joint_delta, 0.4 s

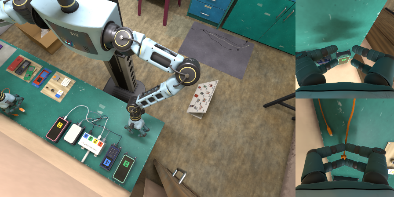R joints 85 63 -114 90 82 -57 -143, 490 -369 871, 11 -2 -99, -99 9 -11, 0, tips 19 -4 110, 19 7 110, -19 5 105, -19 -6 105. L joints 65 90 -115 131 13 -55 -18, 361 382 868, 49 23 -84, 2 96 27, 28, tips 19 22 109, 19 -22 109, -19 -22 109, -19 22 109. Torso joints 776. Base. Camera 424 477 1774, -30 -13 -95, -38 93 -1

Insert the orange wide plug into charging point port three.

R539527478737288509773500t500514487i500479480m500489490r500512490 L501501501501502500498501t500500500i500500500m500500500r500500500 B500500500
